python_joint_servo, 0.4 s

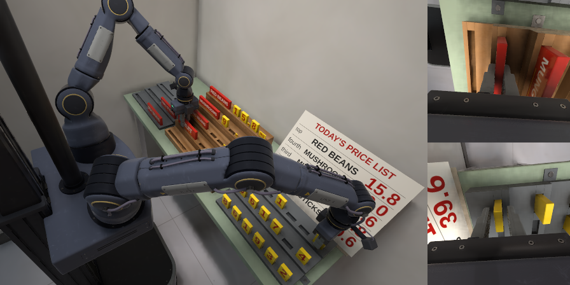R joints 33 54 -3 49 -16 66 -120, 542 -551 36, 0 0 -100, -100 -1 0, 27. L joints -9 38 3 106 -31 44 -53, 443 131 59, -1 0 -100, 100 1 -1, 11. Torso joints 542. Base. Camera 26 -630 737, 45 59 -67, 83 -55 8
right.servo_j([0.572, 0.936, -0.050, 0.854, -0.272, 1.158, -2.098])
right.gripper.move(0.027)
left.servo_j([-0.162, 0.670, 0.047, 1.856, -0.545, 0.771, -0.934])
left.gripper.move(0.011)
torso.move(0.542)
base.move(0.000, 0.000, 0.000)

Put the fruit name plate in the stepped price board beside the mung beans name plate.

right.servo_j([0.573, 0.942, -0.050, 0.852, -0.272, 1.156, -2.099])
right.gripper.move(0.000)
left.servo_j([-0.162, 0.680, 0.044, 1.856, -0.549, 0.761, -0.930])
left.gripper.move(0.027)
